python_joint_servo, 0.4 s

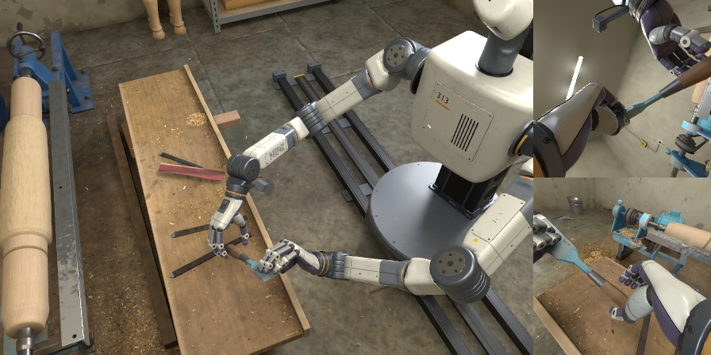R joints 34 30 -26 80 55 -52 17, 676 -192 145, 8 48 -87, 99 7 13, 54, tips 15 13 125, 21 81 126, 4 82 126, -13 81 122, -28 85 110. L joints 65 8 -117 67 -66 -80 102, 673 -52 223, 100 0 3, 2 56 -83, 0, tips 15 -38 124, 18 -52 124, 5 -53 125, -12 -53 122, -28 -50 109. Torso joints 262. Base. Camera 933 390 1159, -35 -55 -76, -82 57 -4
right.servo_j([0.600, 0.531, -0.459, 1.403, 0.967, -0.901, 0.298])
right.gripper.move(0.054)
right.move_thumb(0.015, 0.013, 0.125)
right.move_index(0.021, 0.081, 0.126)
right.move_middle(0.004, 0.082, 0.126)
right.move_ring(-0.013, 0.081, 0.122)
right.move_little(-0.028, 0.085, 0.110)
left.servo_j([1.137, 0.135, -2.038, 1.168, -1.143, -1.400, 1.784])
left.gripper.move(0.000)
left.move_thumb(0.015, -0.038, 0.124)
left.move_index(0.018, -0.052, 0.124)
left.move_middle(0.005, -0.053, 0.125)
left.move_ring(-0.012, -0.053, 0.122)
left.move_little(-0.028, -0.050, 0.109)
torso.move(0.262)
base.move(0.000, 0.000, 0.000)

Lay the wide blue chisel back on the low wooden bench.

right.servo_j([0.580, 0.657, -0.387, 1.534, 1.057, -0.996, 0.318])
right.gripper.move(0.059)
right.move_thumb(0.015, 0.009, 0.124)
right.move_index(0.021, 0.084, 0.126)
right.move_middle(0.004, 0.085, 0.126)
right.move_ring(-0.013, 0.085, 0.122)
right.move_little(-0.027, 0.086, 0.109)
left.servo_j([1.136, 0.134, -2.036, 1.168, -1.144, -1.404, 1.788])
left.move_thumb(0.020, -0.075, 0.105)
left.move_index(0.020, -0.035, 0.116)
left.move_middle(0.005, -0.042, 0.120)
left.move_ring(-0.012, -0.048, 0.119)
left.move_little(-0.027, -0.048, 0.109)
